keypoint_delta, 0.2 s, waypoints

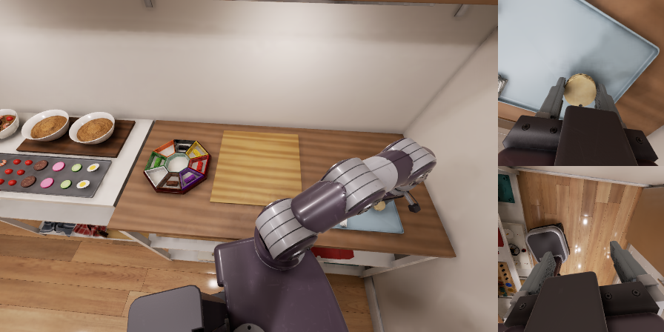R 520 591 -415, 0 100 0, 21 0 -98, 94. L 530 803 362, 1 100 0, 98 -1 18, 51. Base. Head 78 56. Camera 844, 0 83 56, 100 0 0

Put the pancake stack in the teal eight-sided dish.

R500500500500500500500500500 L486475504494501499503500501 B500500500 E499500
